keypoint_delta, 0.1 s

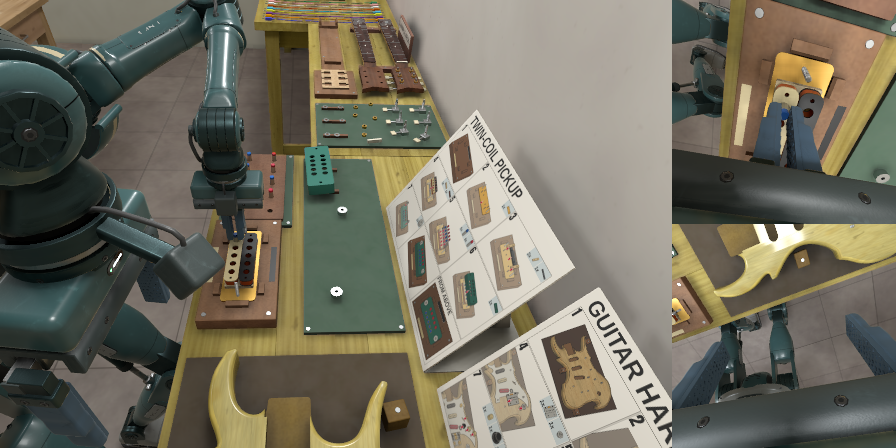R -148 308 177, 0 100 0, -7 0 -100, 110. L -154 548 560, 1 100 0, 100 -1 7, 7. Base. Camera 1471, 3 68 73, 100 -5 0

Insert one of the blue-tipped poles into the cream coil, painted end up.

R500500500 L500508500493500499507500500 B500500500
